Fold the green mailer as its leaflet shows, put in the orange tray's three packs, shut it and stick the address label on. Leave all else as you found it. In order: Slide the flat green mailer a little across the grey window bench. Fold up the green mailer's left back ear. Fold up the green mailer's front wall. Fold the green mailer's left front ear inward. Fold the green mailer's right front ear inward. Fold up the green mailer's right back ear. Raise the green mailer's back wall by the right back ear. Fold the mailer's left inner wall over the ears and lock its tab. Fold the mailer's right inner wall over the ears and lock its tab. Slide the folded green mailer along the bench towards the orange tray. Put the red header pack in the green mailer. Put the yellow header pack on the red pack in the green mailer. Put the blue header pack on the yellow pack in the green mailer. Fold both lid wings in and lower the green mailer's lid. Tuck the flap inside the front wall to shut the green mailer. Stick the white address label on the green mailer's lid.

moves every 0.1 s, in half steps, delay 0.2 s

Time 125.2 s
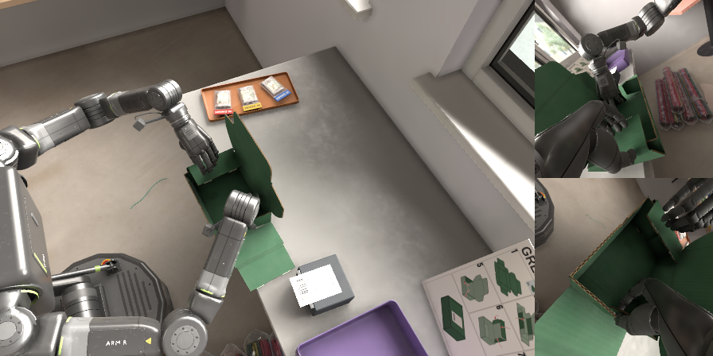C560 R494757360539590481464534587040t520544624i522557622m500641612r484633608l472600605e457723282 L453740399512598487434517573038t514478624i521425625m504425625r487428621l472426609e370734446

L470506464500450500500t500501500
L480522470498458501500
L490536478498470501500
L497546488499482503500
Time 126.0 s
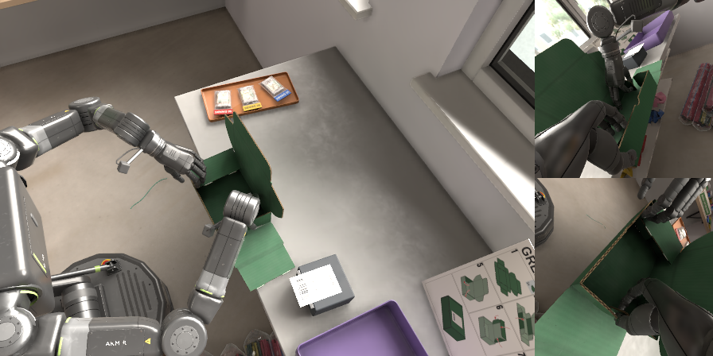C560 R494757360539590481464534587040t520544624i522557622m500641612r484633608l472600605e457723282 L447747390518598494407519533039t515480624i521426626m504426625r487426621l473424609e363739447

L520514514500500504500
L510526510501502506500
L503534505503506510500m499499502
L500542504503508512500m499498502
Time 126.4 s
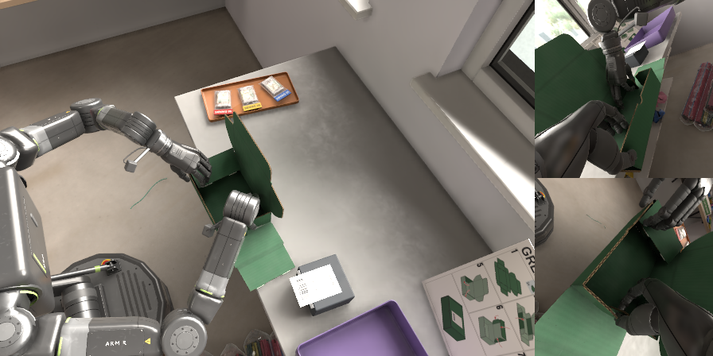C560 R494757360539590481464534587040t520544624i522557622m500642612r484633608l472600605e457723282 L450748391518598494408519533036t515480624i521427626m505430624r487426622l473424609e365740446

L501550502503508512500m498497502
L502536499501508509500m499498500
L501522497501506506500m500499499r500501499
Lt500499500
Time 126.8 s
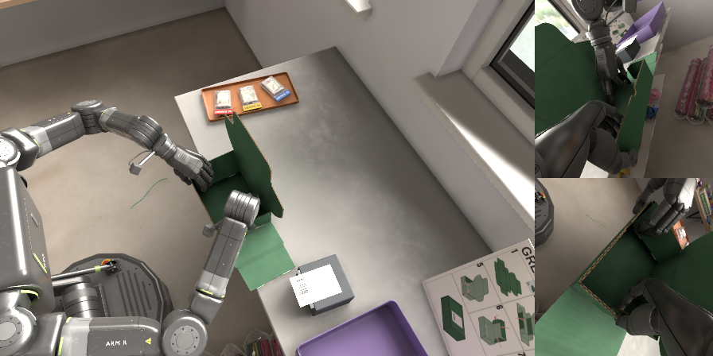C560 R494757360539590481464534587040t520544624i522557622m500641612r484633608l472600605e457723282 L450755392512599495409513539038t515480624i521427626m503427626r487426622l473424609e364741446

L500502500
hold
hold
L503500501
hold
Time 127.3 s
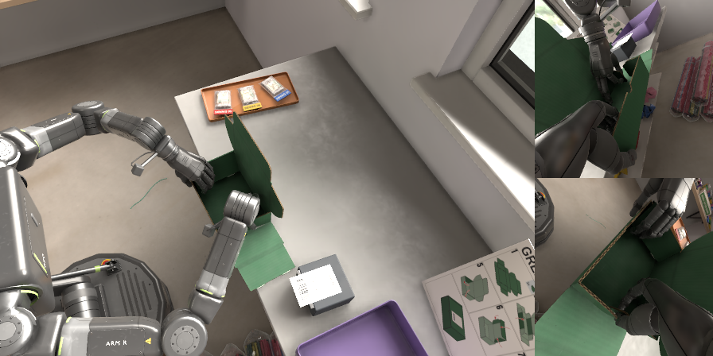C560 R494757360539590481464534587040t520544624i522557622m500641612r484633608l472600605e457723282 L450757391510599496409511541037t515479624i521427626m504427625r487426621l473424609e365741445

L505498501r500501501
L505498501l499501500
L504502502501498502500
L502504503501496502500t498498500
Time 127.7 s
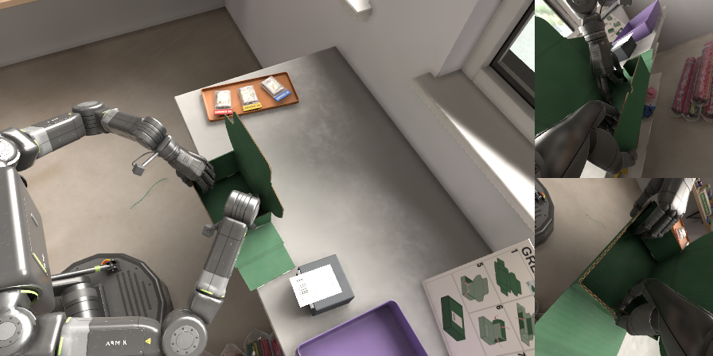C560 R494757360539590481464534587040t520544624i522557622m500641612r484633608l472600605e457723282 L451757392510599496409511541039t516481624i521427626m504427625r487427622l473424609e365741445

L500504504501494502500
L500504504501492502500
L500506504501492502500t497498500
L500504504501494502500t497498500r500499500
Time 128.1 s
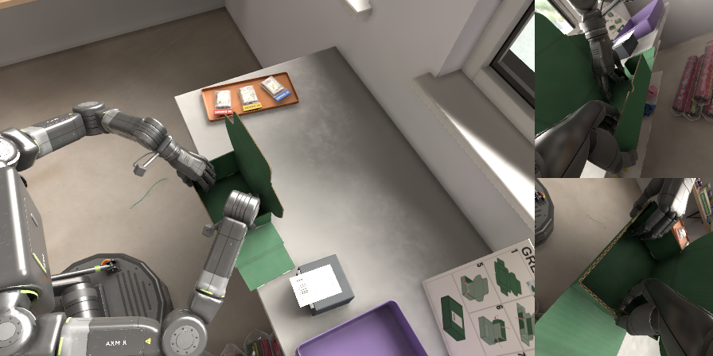C560 R494757360539590481464534587040t520544624i522557622m500641612r484633608l472600605e457723282 L451757392509600496408510538038t517480625i521427626m504427625r487427622l473424609e365741445

L500504504l499501499
L499502503500498500500
Lt496498499
hold
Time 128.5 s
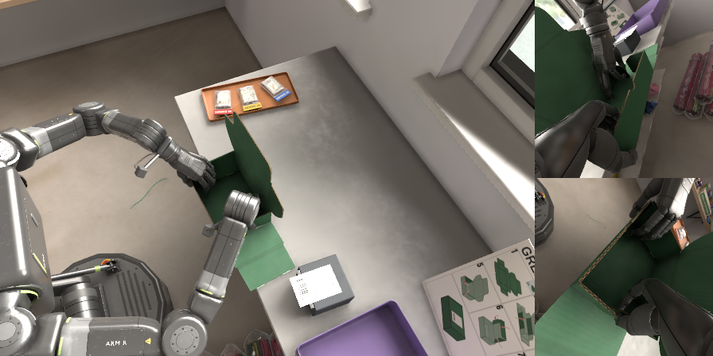C560 R494757360539590481464534587040t520544624i522557622m500641612r484633608l472600605e457723282 L451758392508600497407509535038t516480625i521427626m504427625r487426622l473424609e366741444

Ll499502500
L502498503500498500500l499502501
L503496505500494500500l499503501
L503494505500492500500t497498500
L501494506501490502500l498502501
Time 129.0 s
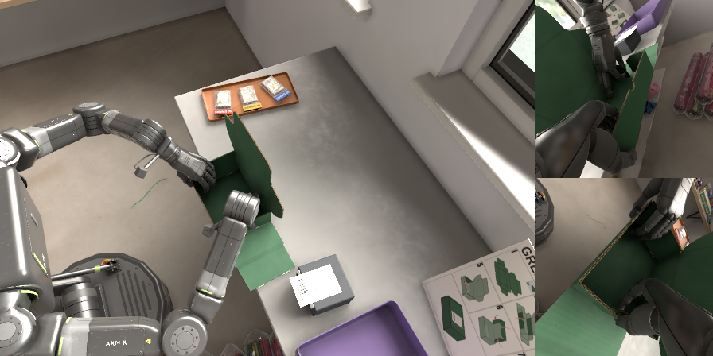C560 R494757360539590481464534587040t520544624i522557622m499641612r484633608l472600605e457723282 L451758393508600497406509534038t515480624i521427626m504427625r487426622l473424609e365742444

L500492504501490502500
L502490503500490500500t497497499
L503490505500490500500l499502500
L501490506500490500500t498497499
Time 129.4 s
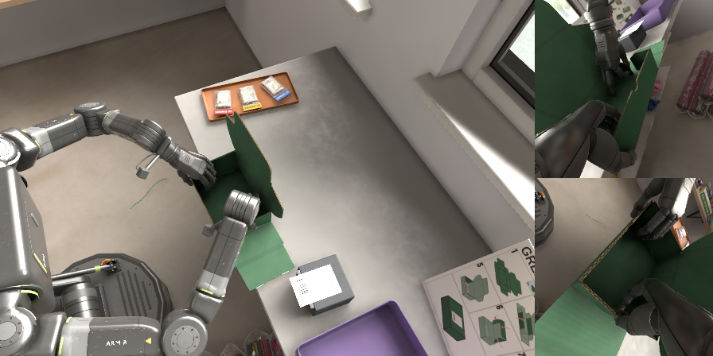C560 R494757360539590481464534587040t520544624i522557622m499641612r484633608l472600605e457723282 L451758393507600498404508528038t514480625i521427626m504427625r487426622l472424610e366741444

L501490506500490500500
L503490505500490500500t499497500
L503490505
L502492503502496499500t500497500l498503499
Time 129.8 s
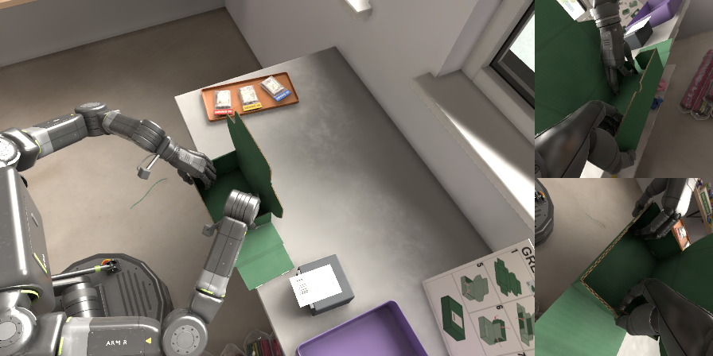C560 R494757360539590481464534587040t520544624i522557622m498642612r484633608l472600605e457723282 L452757394507600498403507522037t514479624i521427626m504427625r487426622l473424610e367741444

hold
hold
L500502500t500497499
L502510499501502497500t501498499l497503500
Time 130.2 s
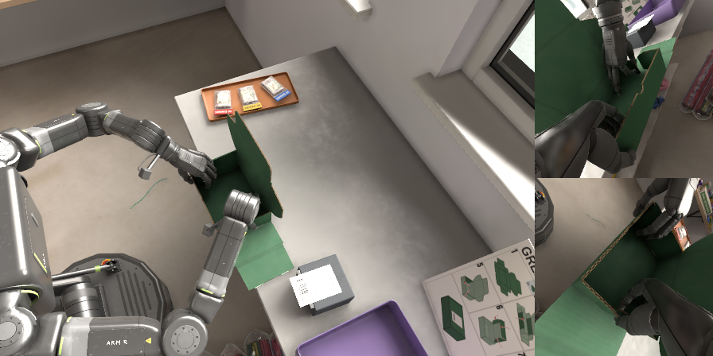C560 R494757360539590481464534587040t520544624i522557622m498642612r484633608l472600605e457723282 L452756394507600498402507520037t514479625i521427626m504427625r487426622l473424609e368741444

L501516497
L501518497499502498500
L500510500499500498500l498503501
L499502503499496498500t500499500l498502501
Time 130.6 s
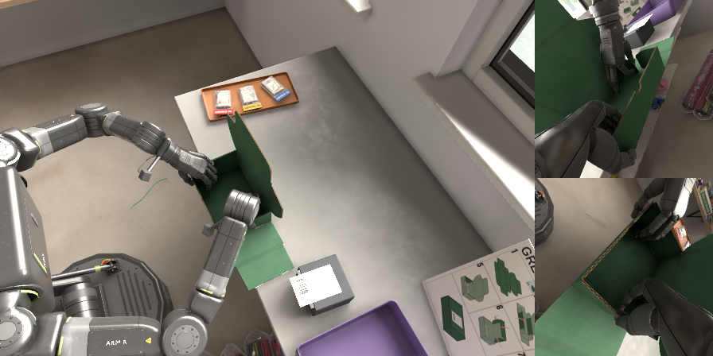C560 R494757360539590481465534587040t520544624i522557622m498642612r484633608l472600605e457723282 L452758394508600499403508522037t515479624i521427626m504427625r487426622l472426608e367742443

L499496505
L499496505500494500500l498501500e498492504
L498494508500494500500t500499501l498501500
L498492508500494500500
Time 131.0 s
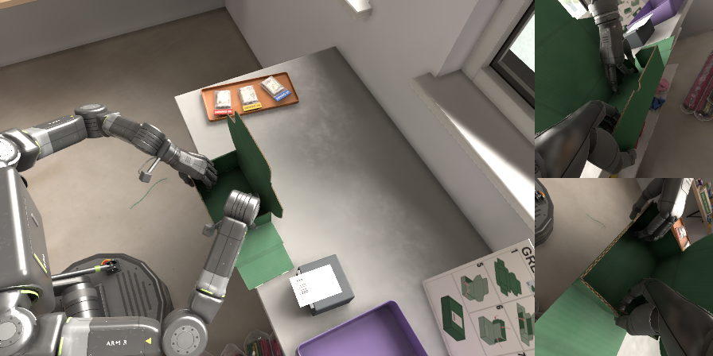C560 R494757360539590481464534587040t520544624i522557622m498642611r484633608l472600605e457723282 L452759394509600499403509521037t515479624i521427626m504427625r487426622l472426609e366743443

L498492508497494499500
L498492508499492498500l497501501
Lt499500500
hold
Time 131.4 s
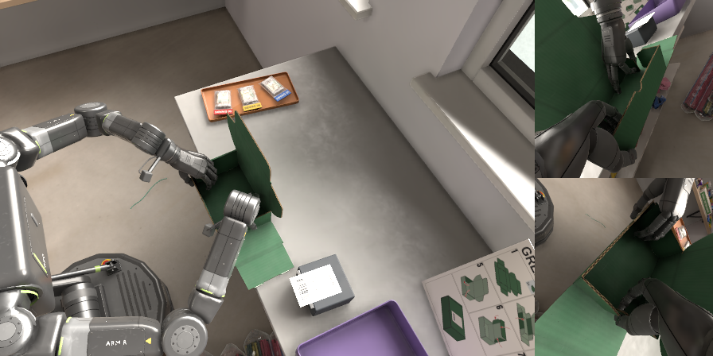C560 R494757360539590481464534587040t520544624i522557622m498642611r484633608l472600605e457723282 L452758394508600498402508519037t515479625i521427626m504427625r487426622l473425609e366741444

Ll497503500
Lt499500499
L498496504l496503500
L495492503500506500500t500500499l496503500
L488486500499520503500
L485484502499530503500
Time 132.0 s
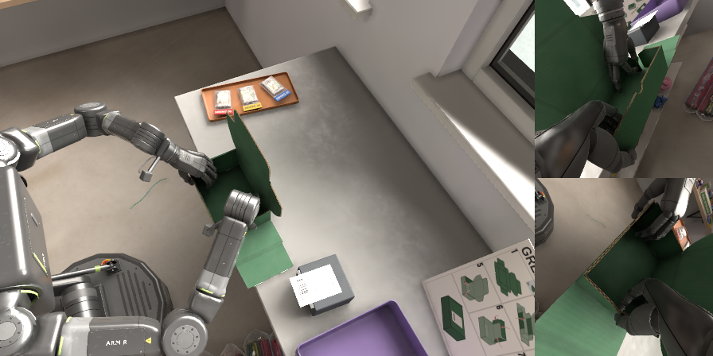C560 R494757360539590481464534587040t519544624i522557622m498643611r484633608l472600605e457723282 L452758395508600499402508517037t515479624i521427626m504427625r487426622l472424610e366741444

L485486506500538500500
L489492513499540498500
L489494518499542498500
L495498519500542500500
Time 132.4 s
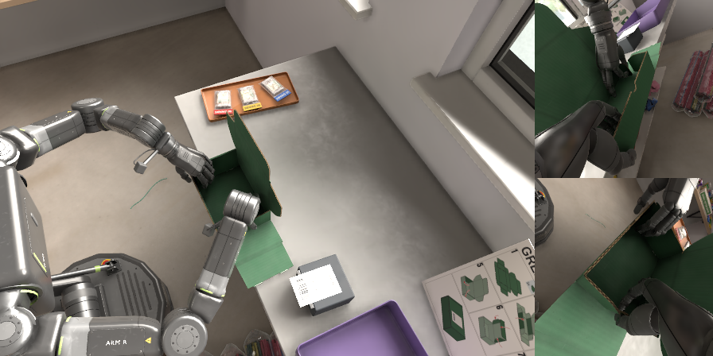C560 R494757360539590481464534587040t519544624i522557622m498643611r484633608l472600605e457723282 L449756395506600498407506537037t515479624i521427626m504427625r487426622l470426610e365739446

L504500523500542500500l498502499
L513502527500542500500
L521502532501540502500l498501500
L528500532504538502500l498501500
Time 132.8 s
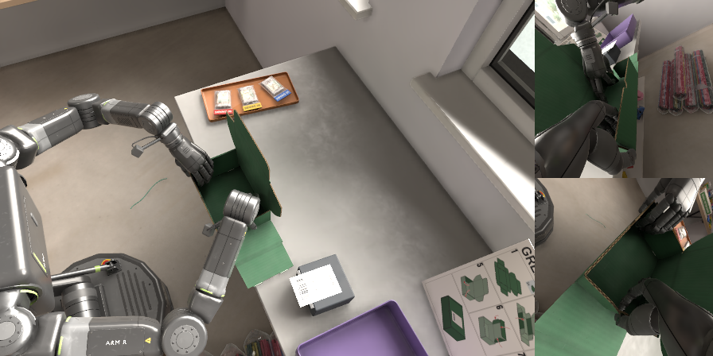C560 R494757360539590481464534587040t519544624i522557622m498643611r484633608l472600605e457723282 L449756399505600496422507563037t515479624i521427626m504427625r487426622l470426609e363737448

L534500531505534504500
L535500528506530503500l499501500
L535500528506528503500r500501499
L528500521506522503500
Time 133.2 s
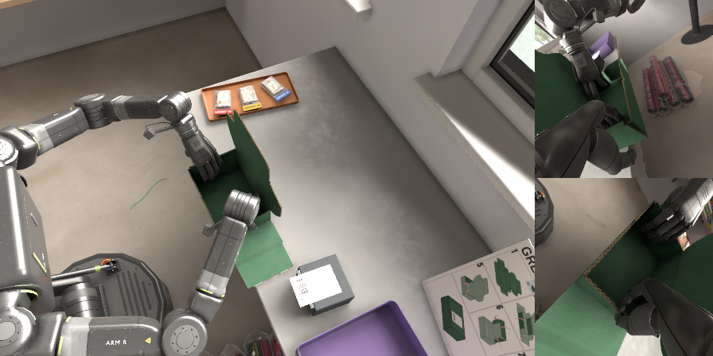C560 R494757360539590481464534587040t519544624i522557622m498643611r484633608l472600605e457723282 L454757406502600497443504582037t515479624i521427626m504427625r487426622l469426609e371734446

L515498510504512502500l502498500
Ll503498500
Ll503498500
Lm501501500l502499500
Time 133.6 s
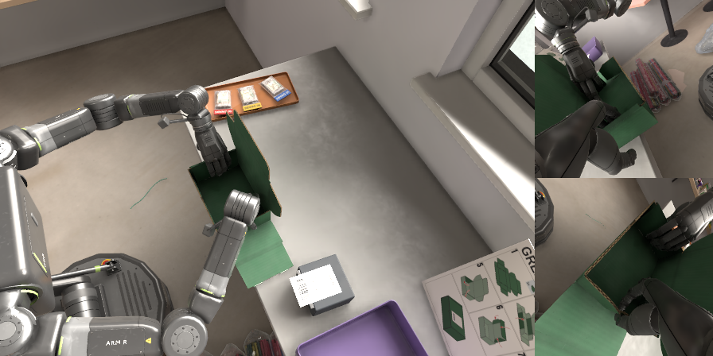C560 R494757360539590481464534587040t519544624i522557622m498643611r484633608l472600605e457723282 L460757410500600500456500590038t515479624i521426626m504426625r487427621l469427609e379730442

Lt500499501r500502500l501504500
Lt500496501m500501500r500504500l501506500
L501500497499500498500
L501500495t500495500r500499500l500505500
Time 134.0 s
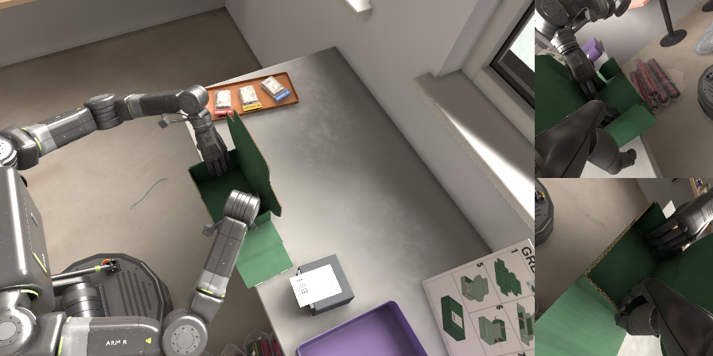C560 R494757360539590481464534587040t519544624i522557622m498643611r484633608l472600605e457723282 L460757410500600500456500590038t515479624i521426626m505426626r487427621l472427609e379730442

L501498495t500494500l500505500
L501498495498500501500t500494500l500505500
L501498495t500495500l500499500
L501498495t500495500l500499500
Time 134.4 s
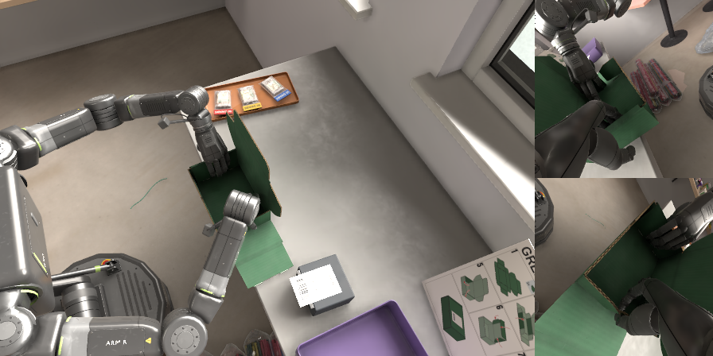C560 R494757360539590481464534587040t519544624i522557622m498643611r484633608l472600605e457723282 L460757409501600500457501590031t515472625i521427626m504427626r487427621l472432609e379730442

L501500495499500498500t500495500
L501500497496500498500t500495500
L500498500494500497500t500495500
L500498500494498497500t500495500
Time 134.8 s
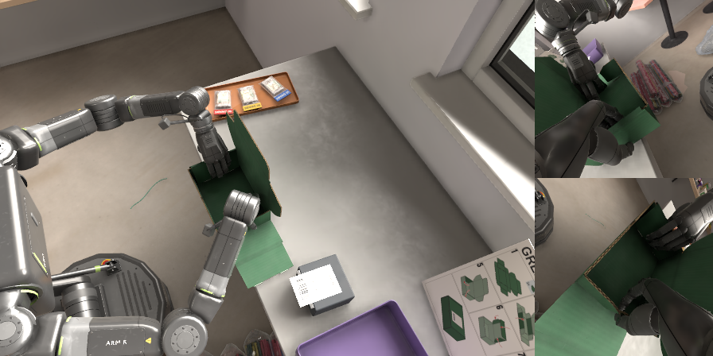C560 R494757360539590481464534587040t519544624i522557622m498643611r484633608l472600605e457723282 L460757408501600498457502590024t515466625i521427626m504427626r487427621l472432609e380731441

L500498500493500495500t501492497i500505499m500503499l500499500
L500498500493500495500t502478490i500514497m500508498r500502500
L499498498494500497500t504465481i499521494m500511496r500504499l500501500
Lt504465480i499519494m500510497r500505499
